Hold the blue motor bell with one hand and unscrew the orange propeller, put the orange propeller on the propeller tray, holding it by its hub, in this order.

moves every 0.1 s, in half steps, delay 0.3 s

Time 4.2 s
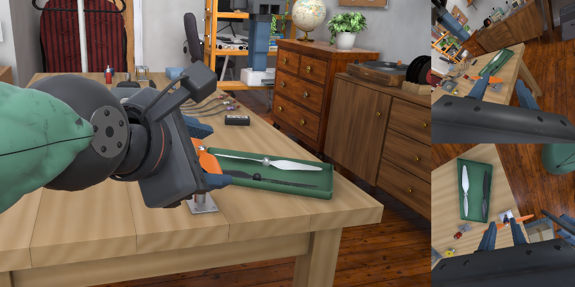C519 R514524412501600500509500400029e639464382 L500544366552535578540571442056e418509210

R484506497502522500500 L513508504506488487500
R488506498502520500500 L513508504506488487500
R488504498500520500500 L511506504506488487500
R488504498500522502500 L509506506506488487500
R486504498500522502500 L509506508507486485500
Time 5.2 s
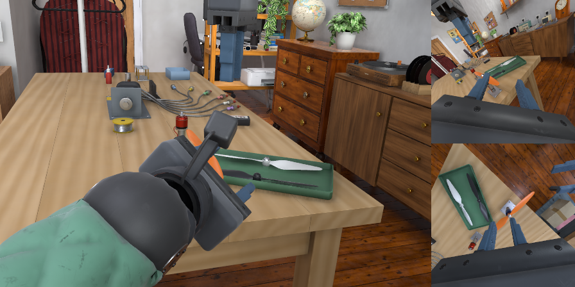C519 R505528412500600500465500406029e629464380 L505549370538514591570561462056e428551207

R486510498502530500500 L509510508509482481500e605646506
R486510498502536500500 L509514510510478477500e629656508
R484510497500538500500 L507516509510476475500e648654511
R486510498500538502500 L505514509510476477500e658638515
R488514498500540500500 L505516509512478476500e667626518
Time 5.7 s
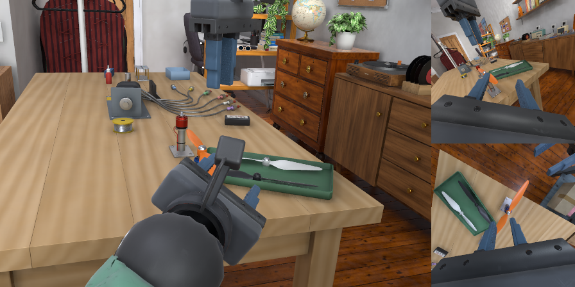C519 R501531411500600500442500418029e624465379 L506553372526503597583551476056e447583206

R490512498500540500500 L502516511512478476500e673610523
R490512498500538500500 L500514510510476475500
R490512496500540500500 L503516509510476475500
R494514497500540500500 L503516509510476475500
R496512499502538500500 L500514510510478475500
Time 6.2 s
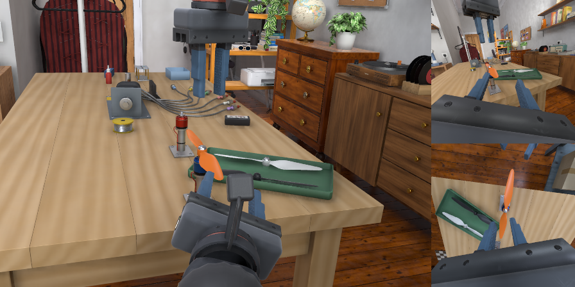C519 R497535411500600500417500444029e619465377 L506558374506491599595532497056e487617208

R496512499502538500500 L498516510510478475500e681534547
R498510498500538502500 L499516508510478477500e678522550
R500510498500532502500 L499512506509480481500e662508550
R502506498500524500500 L501506506506486487500e626498546
R500502498 L501502504503492492500
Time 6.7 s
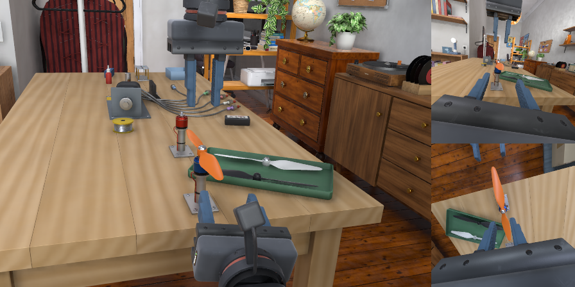C519 R495539411500600500403500476029e616466376 L505563376483485597598509519056e532633214

hold
hold
hold
hold
hold
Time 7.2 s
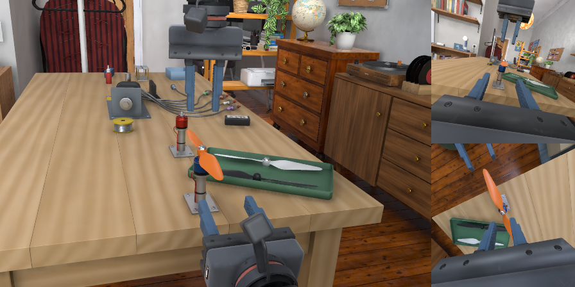C519 R495541411500600500400500490029e615466376 L504565378473483595596500527056e559633221

R503494496 L502494498
R505494497 L503492496
R503494496 L503492496
hold
hold
hold
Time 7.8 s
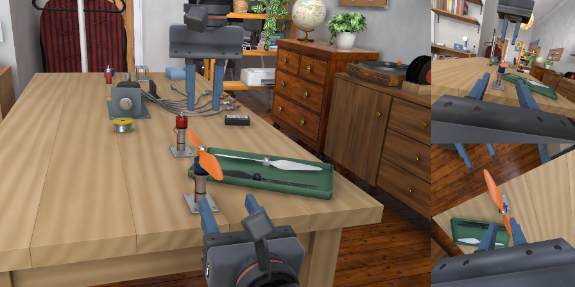C519 R495541411500600500401500490029e616466376 L504565377473483595596500527056e559633221

R502504498 L494498525e504492535
R503512496 L485500554
R502520498 L477500575e473486575
R500524498 L473500585e460484578
R501524496 L473496587e458480580
R501522494 L476494583e457476576
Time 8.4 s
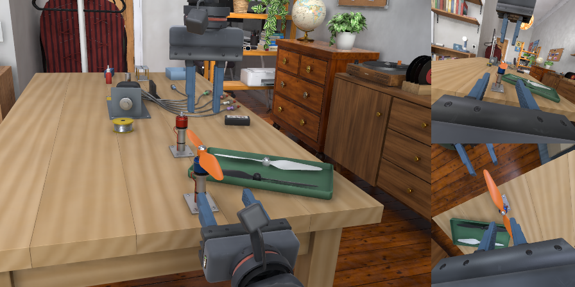C519 R495542411500600500401500490029e616467376 L503565383473483595596500527056e560632227

R503524496 L477494575e462476571
R503524496 L481496564e472476560
R503520496 L486496548
R501514496 L491496531
L498496514e500492524
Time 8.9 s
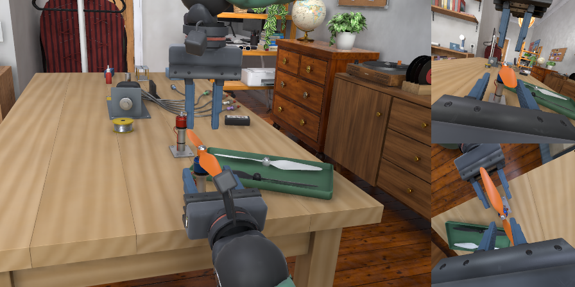C519 R495549411500600500401500490029e615470377 L496565405473483595596500527056e551627246

R500500498 L499496504
hold
hold
hold
hold
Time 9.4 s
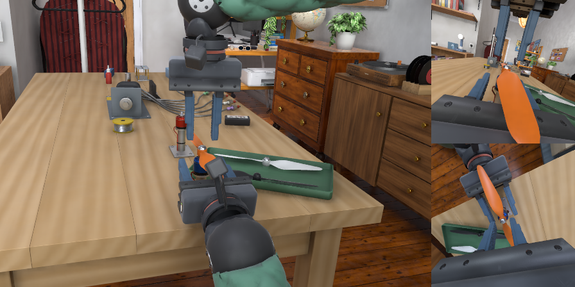C519 R495553410500600500401500490029e615472377 L494565413473483595596500527056e550625253

R501498496
L499498496
R500498498
L500498498
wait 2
R500510498 L500496498500500500460
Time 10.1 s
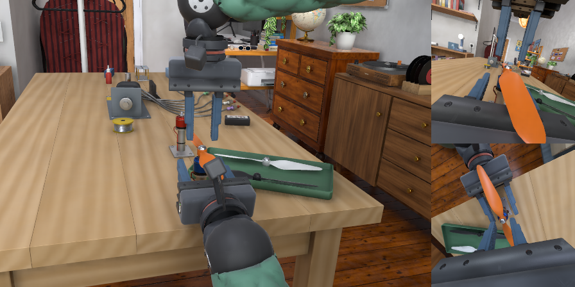C519 R495553410500600500401500490029e615472377 L494565413473483595596500527056e549625252

R500524498 L500496498500500500460
R502528498 L500496498500500500460
R502520498 L502498498500500500460
R502512498e482518497 L500496498500500500469
R500504498
R498498498
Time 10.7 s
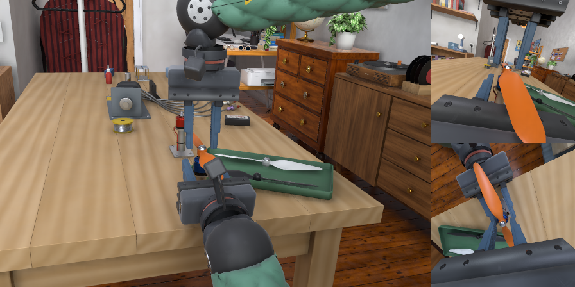C519 R495558410500600500401500490029e615474378 L494565413473483595596500527031e549625253

hold
hold
hold
hold
hold
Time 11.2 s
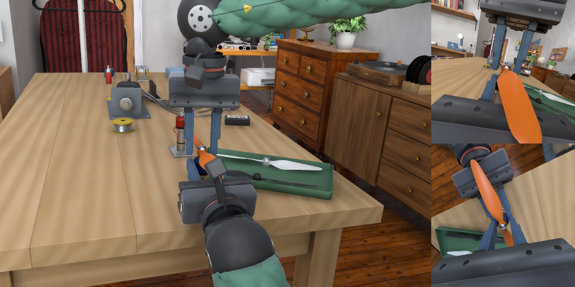C519 R495560411500600500401500490029e614475378 L494565413473483595596500527028e549625253

R500498498500500500471
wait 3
R499496496502476500500
R499496496502434500500
R499496496500404500500
R499496496500392500500
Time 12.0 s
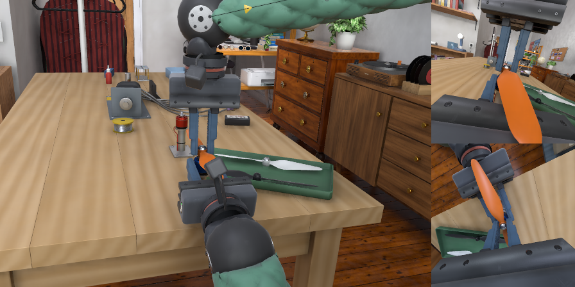C519 R495560411500600500401500490016e614475378 L494565413473483595596500527028e549625253

R499496496500394500500
R497496495500392500500
R497496495500392500500e486530500
R497494495500390500500
R497494495500392502500
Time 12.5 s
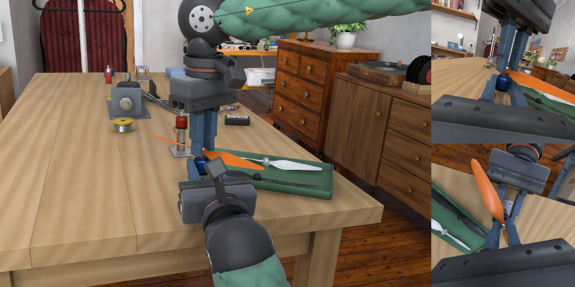C519 R495560411500600500430500429016e616479379 L494565413473483595596500527028e549625253

R497494493498392502500
R497494493498392500500
R497494493500390500500e484524497
R497494493500390500500
R497494493498392500500
